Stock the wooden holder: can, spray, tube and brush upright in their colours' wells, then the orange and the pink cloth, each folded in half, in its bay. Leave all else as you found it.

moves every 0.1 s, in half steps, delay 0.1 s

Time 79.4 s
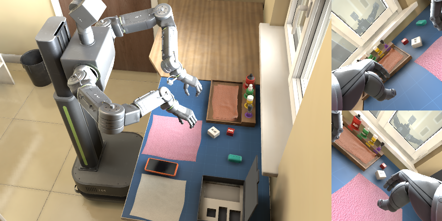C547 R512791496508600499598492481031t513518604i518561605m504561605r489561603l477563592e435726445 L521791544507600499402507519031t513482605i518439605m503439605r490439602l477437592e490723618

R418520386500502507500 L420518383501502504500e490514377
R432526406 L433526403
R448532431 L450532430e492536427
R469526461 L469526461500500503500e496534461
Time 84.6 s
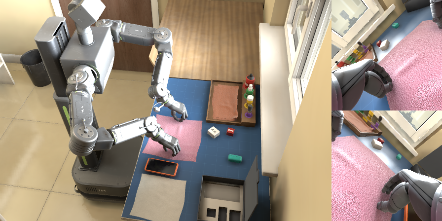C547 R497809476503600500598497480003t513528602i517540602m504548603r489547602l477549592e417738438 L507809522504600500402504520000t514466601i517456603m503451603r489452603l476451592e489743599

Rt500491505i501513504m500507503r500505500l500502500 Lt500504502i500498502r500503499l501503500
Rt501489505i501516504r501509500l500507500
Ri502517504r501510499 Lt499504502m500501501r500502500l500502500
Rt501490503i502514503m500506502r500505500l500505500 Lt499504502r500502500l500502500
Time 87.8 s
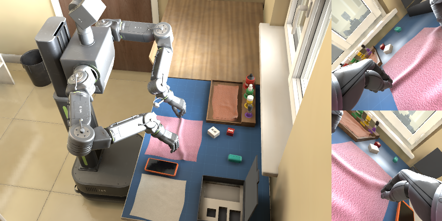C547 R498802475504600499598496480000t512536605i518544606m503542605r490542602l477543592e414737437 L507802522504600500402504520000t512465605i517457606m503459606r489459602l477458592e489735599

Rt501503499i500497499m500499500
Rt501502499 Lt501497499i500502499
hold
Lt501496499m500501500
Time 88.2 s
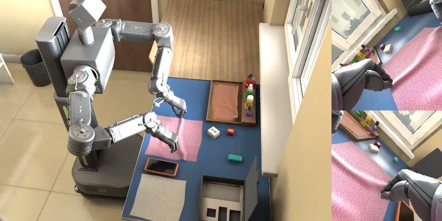C547 R498802476504600499598496480000t512535605i518542605m503542606r490542602l477544592e414737437 L507802522504600500402504520000t512464605i518457606m503458605r489458602l477456592e489735599

Li500503499
R497490502t501504499 L497490502e499488498
R497478502 L497478502e498476497
R498468504 L495468504t501497499e497466500
R498464504 L497464502e496462498
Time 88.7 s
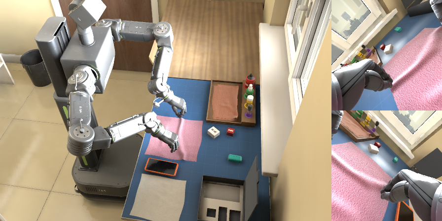C547 R497799476504600499598496480000t512535605i518542605m503541605r490542602l477544592e413737437 L507799522504600500402504520000t512464605i518457606m503458606r489458602l477456592e489732599

R498470504 L497470502e497472500
Le497478500
hold
Rt501503499i500499500
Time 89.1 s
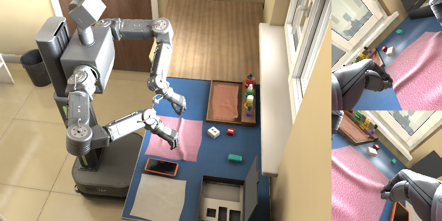C547 R497796476504600499598496480000t512535605i518542605m503541605r490542602l477544592e412736437 L506796522504600500402504520000t512464605i518457606m503458606r489458602l477456592e489728599

hold
hold
Rt500504499
Rt501504499
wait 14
Li499502499
hold
hold
hold
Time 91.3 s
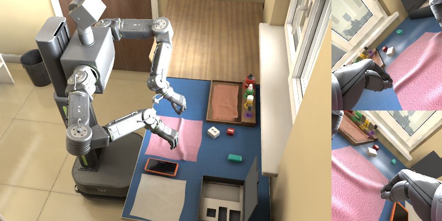C547 R497796476504600499598496480000t512535605i518543606m503542606r490542602l477544592e412736437 L506796522504600500402504520000t512464605i518456606m503458606r489458602l477456592e489727599

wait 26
Li500502499
Lt500498498
hold
Lt501497498i500503499m501501499
Lt501495499
Lt501495499i500503499m500501499
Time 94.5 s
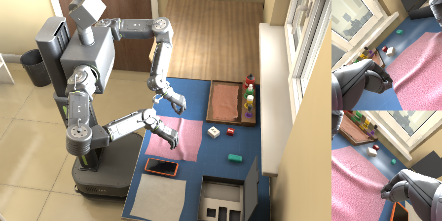C547 R497796476504600499598496480000t512535605i518543606m503542606r490542602l477544592e412736437 L506796522504600500402504520000t512464604i518457605m504458605r489458602l477456592e489727599

hold
hold
hold
hold
hold
hold
hold
hold
hold
hold
hold
hold
hold
hold
hold
hold
hold
hold
hold
hold
hold
hold
hold
Lt500496498
hold
hold
hold
hold
hold
hold
hold
hold
hold
hold
hold
hold
hold
hold
hold
hold
hold
hold
hold
hold
Lt501496499
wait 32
R498502501 L498502501
R499506498498500501500t500497501i500504501m500506501r499506501l498506501 L498506501t500503500i500496501m500495501r500494501l498494501
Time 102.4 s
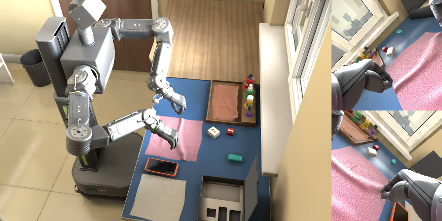C547 R497796476504600499598496480000t512535605i518543606m503542606r490542602l477544592e412736437 L506796522504600500402504520000t512464604i518457605m503458605r489458602l477456592e489727599

R499508498t500483501i501515501m500515501r499519502l498517502 L498510501t500518502i501483503m499482502r499481501l498484502
R499510498t500474500i501522501m500529501r499528500l499525500 L497510502t500529501i501477501m499474501r499472500l499475501
R500510500t500476499i499521499m500522499r501521499 L497510502t500526500i499479499m501481499r501479499
R500510500i499516498m500514498l501511499 L497510502i499485498m501486499r501488499l501488499e504522505
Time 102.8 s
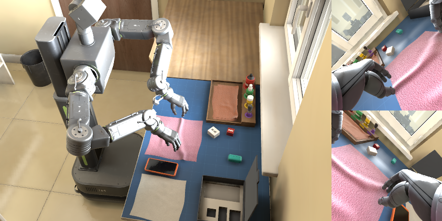C547 R497798475504600499598496480038t512514606i519563607m503566607r489567603l475567593e413736437 L506798522504600500402504520040t512488605i519436607m502435606r489433603l475433594e489729598

R500510500m500505499r501505499l501507499 L497510502m501493499r501495499l502493498
R499510498 L500510503
R499510498501500502500l501503499 L500512503t501500500i499500500l501497499
R499510498l500502499 L498510501498500501500
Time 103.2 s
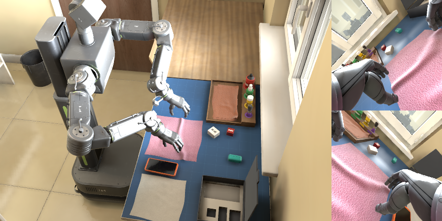C547 R498799475504600499598496480051t512507605i518572605m503571606r490572602l476574592e413736437 L506800522504600500402504520053t512494605i518428606m503429605r490428602l478428593e489732599

R499510498l500502499 L497510502
R499510498 L497510502
R499510498l500502499 L497510502l499498499
R499510498 L498512501e500520497
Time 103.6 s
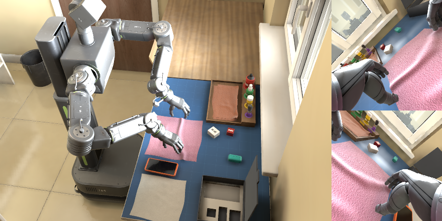C547 R498801474503600499598497480052t512507605i518572605m503571606r490572602l477572592e414737437 L506801522503600499402503520052t513493605i517429606m503428605r490428602l477426592e489733599

R499510498l500502499 L498510501501500502500e501522502
R500510500l499503499 L498510501l500498499e501520502
R500510500l499503499 L498510504l500498499e500510500
R500510500 L497510502e499506496
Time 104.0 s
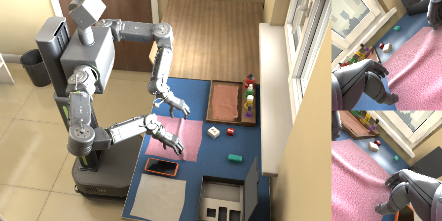C547 R498803474503600500598497480052t512507605i518572605m503571606r490572602l477572593e414737437 L506803522502600500402502520052t513493605i517429606m503428605r490428602l477428592e490736599

R499512498 L498512501l499498499e499508496
R499512498 L498512501e500512497
R499516498 L498516501e500520503
R500520500500500503500 L498520504e500528500
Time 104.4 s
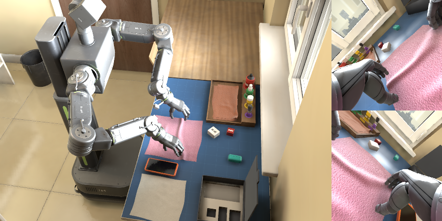C547 R498805473503600500598497480052t512507605i518572605m503571606r490572602l477572593e414737437 L506805522502600500402503520052t513493605i517429606m503428605r490428602l477429593e489737599

R500522500 L498524504
R498522501 L500524503
R498516501 L498518501
hold
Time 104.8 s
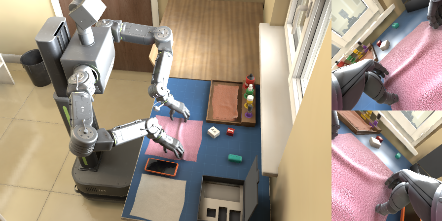C547 R498809473502600499598498480052t512507605i518572605m503571606r490572602l477572593e416738438 L506809522502600500402502520052t512493605i517429606m503428605r490428602l477429593e489740599

Rt501500500m501501500
hold
hold
R498506501t501505500i500494500m500494500r500494500l500498499 Lt501494500i500503499m500506500r500506500l500501499
Rt501511500i500488500m500488500r500489500l500493499 Lt501489500i500509499m500511500r500511500l500507499
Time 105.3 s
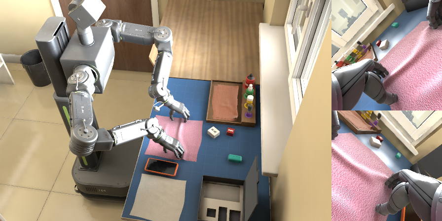C547 R498809473501600499598499480051t512507604i518570605m503571605r490571602l477571593e416738438 L506809522502600500402502520050t512492604i517429606m503429605r490429602l477430593e489741599

Rt501512500i500488500m500488500r500488500l499493499 Lt501488500i500511500m500512500r500512500
Rt501500500i500488500m500500499r500488500 Lt501495500i500512500m500512500r500512500l499504498
Rt501508499i500498500m500498499r500497500l499497499 Lt501498500i500503500m500502500r500504500l499504499
Rt502521496i499493498m500495498r500499500l500496500 Lt502484498i500505499m500503499r500503500l500506500
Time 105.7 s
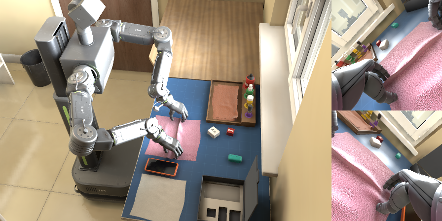C547 R498809473501600499598498480040t512509604i518557605m503567605r490557602l477563592e416738438 L506809522502600500402502520037t512491605i517442605m503441606r490443602l477437592e489741599

Rt503534492i499489496m500490498 Lt503471494i500510497m500505498r500502500l500506500
Rt504536490i499487496m500490498r500499500l500497500 Lt504463489i500514495m500508497
Rt503526490i500489496m500491498r500495500l500495500 Lt504465489i500513496m500509498r500504500l500504500
Rt502513495i500490497m500491499r500493500l500493500 Li500509497m500508498r500505500l500506500
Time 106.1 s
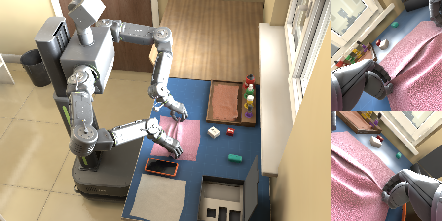C547 R498809473502600499598498480003t514537599i517549602m503556603r490557602l477558592e416738438 L506809522502600500402502520001t515463599i517451602m503448603r490445602l477443592e489741599

Ri500489497m500493499r500493500l500493500 Lt501488495i499510497m500507499r500506500l500506500
Rt502513494i499488496m500495499r500495500l500495500 Lt501488495i499512497m500506499r500505500l500505500
Rt501512495i499487497m500495500r500495500l500495500 Lt500490496i499511497r500505500l500504500
R500504503500500500500t501508497i500490497m500497500 Lt500494498i500509498m501505499l500504500
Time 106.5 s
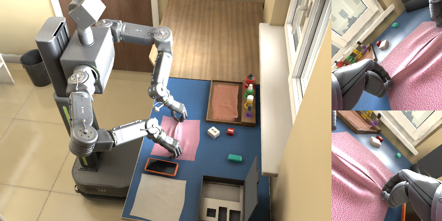C547 R498809473502600499598498480000t514537600i517548604m503550603r490549602l476550592e416738438 L506809522503600499402503520000t515463600i517451604m503451604r490452602l476450592e489741599

R498504501t500504499i500492498m501498500r500497500l501497500 Lt499498501i500507499m501504500r500504500l500504500
Rt500502501i500494499m501498501r500497500l501497500 Lt499501502i500505500
Rt499499502i500496500m500499501 Lt499502502i500504500r500503500l501502500
Rt499497502r500498500l500498500 Lt499501501r500503500l501502500
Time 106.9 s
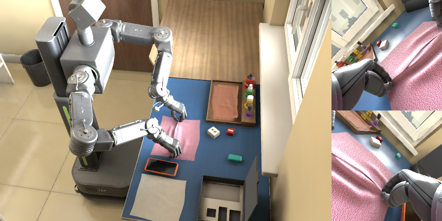C547 R498809473502600499598497480001t514534602i517546605m503549605r490545602l477546592e416738438 L506809522503600499402503520002t514468603i517453605m504452605r490456602l477454592e489741599

Rr500497500l500497500 Lt499501501i500502500m500503500l500502500
Rt500497501 Lt499502501i500501500l500502500
Ri500498500 Lr500501500
Rt500497501i500499500 Lt499501500r500501500l500502500
Lt499501500
Lt499501500
R495502504t500503499i500497499m500499500 L498504504t500497499i500502499m500503499
R495498504t501508497i500494498m500497499 L498498504t500491497i500505498m500505499
R497496502t501513495i499492497m500496499 Lt501486495i500507497m500506498
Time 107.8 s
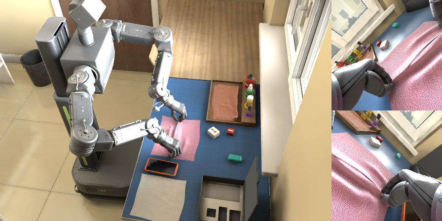C547 R498809473502600499598498480003t513532603i518545605m503548604r490542603l477544592e416738438 L506809522503600500402503520003t514470603i517454605m504453605r490459602l477458592e489741599

Ri499491497 L497496502
Rr500499500
Ri500491497m501497499l500499500
Rt502512496m501496499r500499500 L497500502i499508498m500506498r500501500
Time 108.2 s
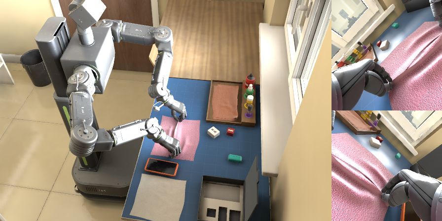C547 R498808473502600499598498480000t513533603i517545605m503547605r490542603l477543592e416738438 L506808522503600500402503520000t515467603i518454605m503454605r490459602l477458592e489740599

hold
R497496502i499490496r500499500l500499500 L498496504t500488496i499508497l500501500
R498488504t501513495r500498500l500498500 L498490504t500487495i499509496m501506497r500501500
R498478504m500495498 L500478503r500501500
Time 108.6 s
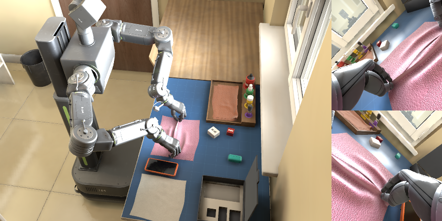C547 R498808473502600500598498480000t513534603i518545606m504547605r490540603l477542592e415738438 L506808522503600500402503520000t514467603i518455605m503456605r490460602l476459592e490740599

R500466503 L498466501i499509497l500501500e502474499
R500454503 L498456501r500501500e498454497
R500448503 L498448501e498446497
R498450504 L498450501e496450495
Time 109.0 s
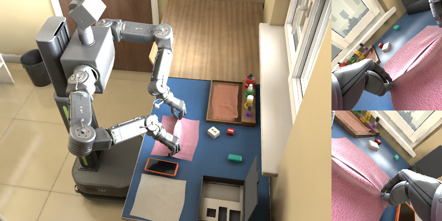C547 R498802473502600499598498480000t513534603i518545606m504546605r490539602l477541592e414737437 L506802522503600500402503520000t514467603i518455606m504457605r490461602l476460592e489735599

R497454502 L497454500
R498466504 L498466501
hold
hold
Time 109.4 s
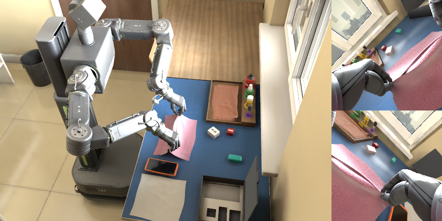C547 R498796474502600499598498480000t513534603i518545606m504546605r490539602l477541592e412736437 L506796522503600500402503520000t514467603i518455606m504457605r490461602l476460592e489730599

hold
hold
R506470505500498500500 L506470505501498502500e496468501
R517440513 L515440514e489430505
R531408532501496502500 L531408532500496503500e486402525
